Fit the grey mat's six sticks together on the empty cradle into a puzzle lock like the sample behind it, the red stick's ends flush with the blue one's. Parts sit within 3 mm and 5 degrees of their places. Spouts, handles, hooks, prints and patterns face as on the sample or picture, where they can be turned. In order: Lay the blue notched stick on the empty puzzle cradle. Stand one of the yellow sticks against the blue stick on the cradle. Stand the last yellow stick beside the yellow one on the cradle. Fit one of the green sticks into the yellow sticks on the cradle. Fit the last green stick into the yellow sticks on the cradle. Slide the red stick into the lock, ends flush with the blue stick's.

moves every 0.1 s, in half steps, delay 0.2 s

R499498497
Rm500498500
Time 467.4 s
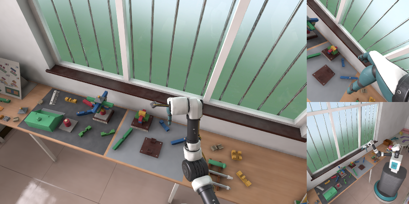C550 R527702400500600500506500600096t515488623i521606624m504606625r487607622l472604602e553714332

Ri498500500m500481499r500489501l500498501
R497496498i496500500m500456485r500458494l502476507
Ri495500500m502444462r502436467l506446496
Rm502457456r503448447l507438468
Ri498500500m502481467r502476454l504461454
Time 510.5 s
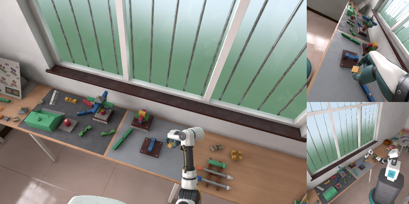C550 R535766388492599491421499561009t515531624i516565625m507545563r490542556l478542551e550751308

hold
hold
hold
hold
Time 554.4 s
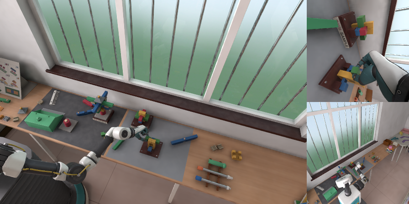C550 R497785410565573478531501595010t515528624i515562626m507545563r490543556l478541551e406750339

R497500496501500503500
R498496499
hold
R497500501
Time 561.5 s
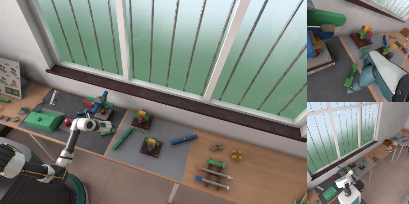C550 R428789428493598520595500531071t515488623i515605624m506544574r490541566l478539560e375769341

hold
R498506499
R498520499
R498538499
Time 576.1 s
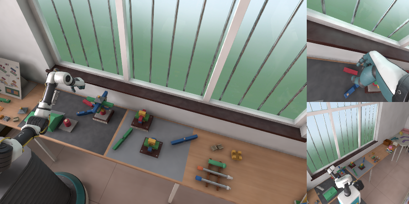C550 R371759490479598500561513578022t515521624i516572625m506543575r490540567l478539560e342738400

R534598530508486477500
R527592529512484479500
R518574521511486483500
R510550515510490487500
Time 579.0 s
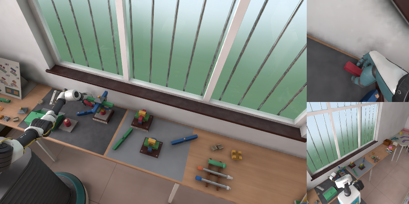C550 R378802496500600500550500587021t515522624i515572625m506543575r490540567l478539560e346741398

Rt500503500
Rt500503500
Rt500503500i500496500
Rt500504500
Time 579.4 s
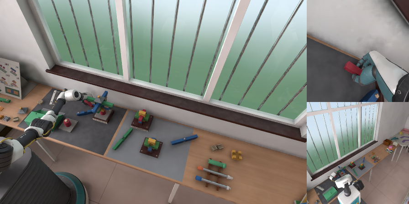C550 R378802496500600500550500587013t515527624i515568625m506543574r490540567l478539560e346741398

Ri500496500
Rt500501500i500499500r500500499
Rt501505498i501494498m500500498r500500498l501500498
Rt501510497i502490497m500500497r500500497
Rt501512497i502488497m500500497r500500497l501501497
Rt501512497m500500497r500500497
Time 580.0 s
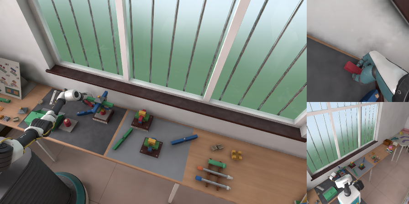C550 R378802496500600500550500587010t515530624i515566625m506543574r490540566l478539560e346741398

Rm500500497r500500497l501500497
Rm500500497r500500497l500500498
Rm500500497r500500497l500500498
Rm500500497r500500497l500500498
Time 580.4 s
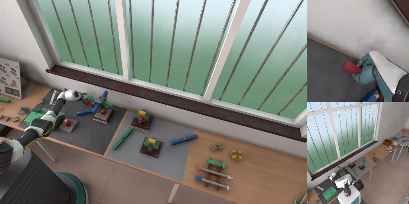C550 R378802496500600500550500587008t515531624i516565625m506543571r490540563l479540557e346741398

R498486499
R498468499m500500497r500501497l500501498
R497442501505500503500
R497420501513502510500
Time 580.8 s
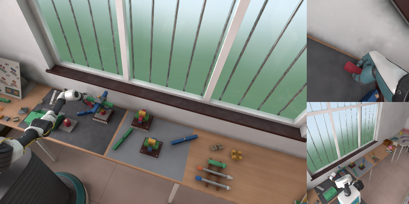C550 R378801496500600500550500587008t515531624i516565625m506544567r490540559l479540554e346741398

R497400498520500518500m500501498r499501499l500501499
R494384490523496524500
R499380481523492520500
R512382479524490511500m500501499r500501499l500501499
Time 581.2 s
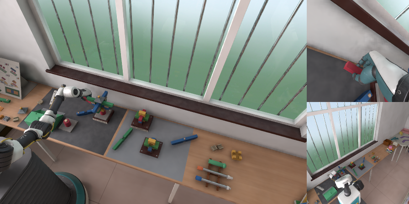C550 R377788497494600508551497586008t515531624i516565625m506544564r490541557l478541552e345745396

R534392484523492496500
R560404490521494482500
R578412495518498471500
R585414495517500466500
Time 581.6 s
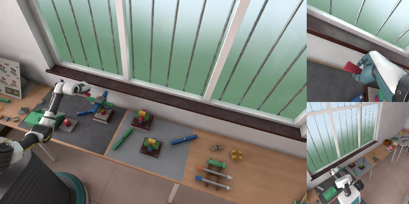C550 R378768495484597521547489588009t515531624i516565625m506545563r490542556l478542551e347748392

R583414491516502463500
R581414486516502463500
R585428474511504463500
R591452459503506461500
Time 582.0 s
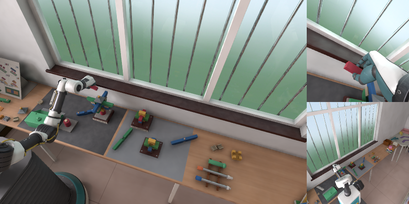C550 R397749494505594534541467585009t515531624i516565625m506545562r490542556l478542551e354748393

R594478447497508460500
R594490438493508459500
R591496431490510460500
R587502429488510464500
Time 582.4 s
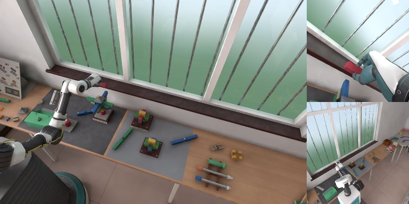C550 R413739489527589537534455583009t515531624i516565625m506545562r490542556l478542551e362749390

R584516428485512469500
R577534428485514478500
R573552426484518484500
R569558426483518489500
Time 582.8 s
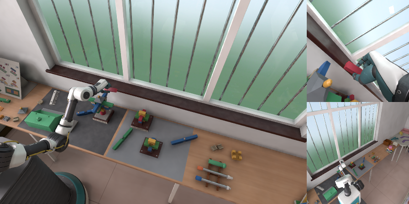C550 R435740474553580528527453584009t515531624i516565625m506545562r490542556l478542551e371754381

R568556423483518489500
R568552419482518488500
R567548416482518488500
R565542415483518489500
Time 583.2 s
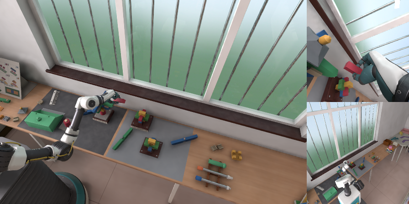C550 R450751459562577513533460586009t515531624i516565625m506545562r490542556l478542551e378758370

R567538412483518489500
R568534410485518490500t502511497i501489497r500501500
R567534409484516491500
R565536408482516492500
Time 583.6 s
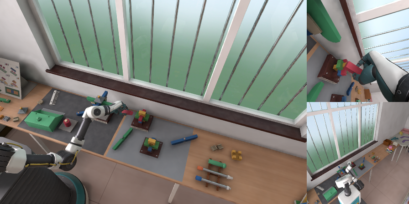C550 R464760441569572496540467585009t515531624i516565625m506545562r490542556l478542551e386760357

R563534407481514494500
R562530404480514496500
R561524403480514496500
R560518401479516493500
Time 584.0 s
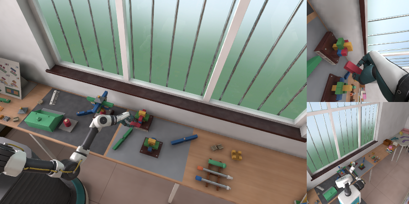C550 R478768423571567480547474584009t516531624i515564625m506545562r490543556l478542551e394759344

R560512401482516495500
R559508402486518497500
R551504421499522502500
R533504449513526510500
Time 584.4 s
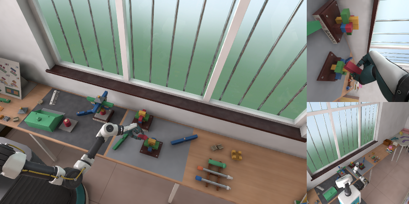C550 R490772403571561464555484582009t516531624i515564625m506545562r490543556l478542551e401754332

R518502476523528513500
R511502488526528515500
R510502490529528514500
R509502489529530514500
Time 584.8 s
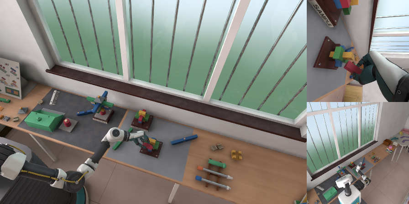C550 R498774391561566457568483571009t516531624i515564625m506545562r490543556l478542551e406750329

R509502489527530513500
R506500490526528515500
R506500490527528513500
R505500491527530513500
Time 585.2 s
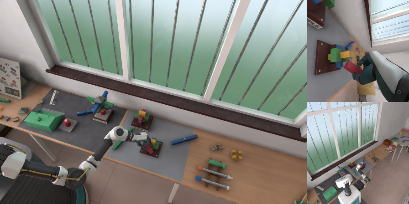C550 R500776389546580461583478552009t516531624i515564625m506545562r490543556l478542551e408748332

R505500491527530513500
R505498491527530513500
R503498490525530512500
R502498492524532514500
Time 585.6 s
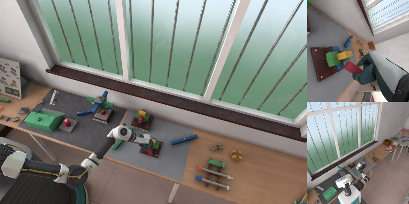C550 R501777388532589467592479533009t516531624i515564625m506545562r490543556l478542551e410746334

R499498493524532514500t500511497
R499498493524532514500
R499498493524532511500
R499496493524534511500
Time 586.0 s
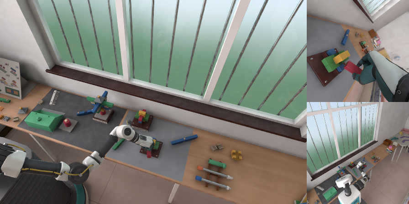C550 R501778387517597480599484507009t516531624i515564625m506545562r490543556l478542551e412743337

R499496493521534512500
R498498495521532512500
R497506496517524510500
R496516495512516507500
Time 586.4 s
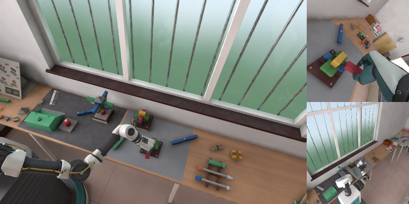C550 R501779386505600493598493482009t516531624i515564625m506545562r490543556l478542551e413741339

R496518495507510504500
R497510498
hold
hold
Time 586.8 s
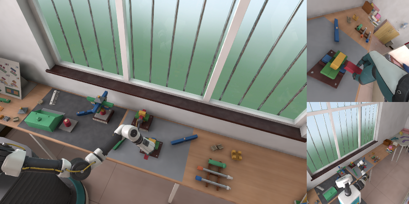C550 R501782386500600502595501469009t516531624i515564625m506545562r490543556l478542551e414740340

hold
hold
R497508498497498498500
R497518501493496496500
R497522505493496496500
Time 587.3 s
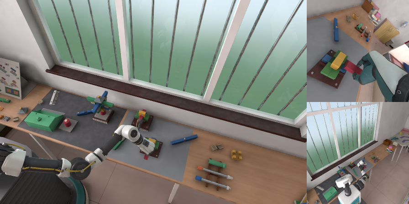C550 R501782386500600503595501469009t516531624i515564625m506545562r490543556l478542551e413740341

R498514508495498497500
R499506511
R499502513
R501496514
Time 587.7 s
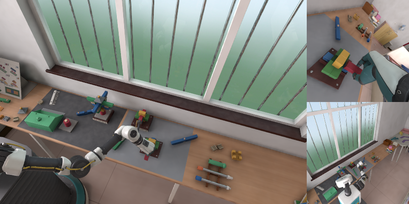C550 R501787387502600498596498471009t516531624i515564625m506545562r490543556l478542551e412742344

R501496514
R502494513
R502494513
hold
